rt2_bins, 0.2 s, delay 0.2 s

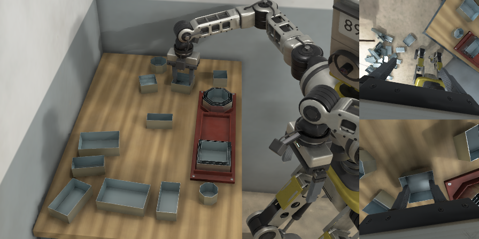R 345 -539 36, 0 0 -100, -85 52 0, 50. L 283 191 303, 0 0 -100, 0 -100 0, 110. Base. Camera 709 742 1065, -19 -71 -68, -97 26 1

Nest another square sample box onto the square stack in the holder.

0 128 128 138 128 128 128 115 128 128 128 128 128 128 0 128 128 128
